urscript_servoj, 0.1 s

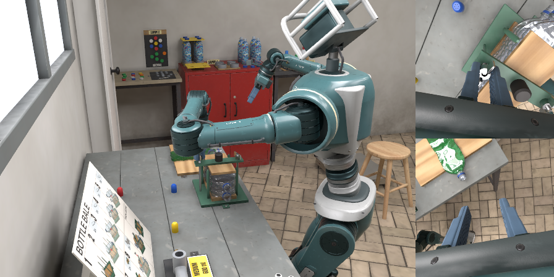R joints 42 79 -24 121 -96 83 16, 437 -343 248, 45 16 -88, 35 -94 1, 44. L joints 83 35 -82 105 -95 95 40, 438 120 152, 0 0 -100, -49 -87 0, 16. Torso joints 441. Base. Camera -228 1258 728, 45 -82 -36, -88 -48 -2
servoj([0.7339, 1.3787, -0.4243, 2.1132, -1.6797, 1.4439, 0.2774]) # right
rq_move(153) # right
servoj([1.4498, 0.6188, -1.4391, 1.8363, -1.6520, 1.6523, 0.6943]) # left
rq_move(219) # left
set_torso([0.441])
set_base([0.000, 0.000, 0.0000])

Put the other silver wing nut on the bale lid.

servoj([1.4351, 0.6195, -1.4476, 1.8360, -1.6681, 1.6382, 0.6932]) # left
rq_move(254) # left
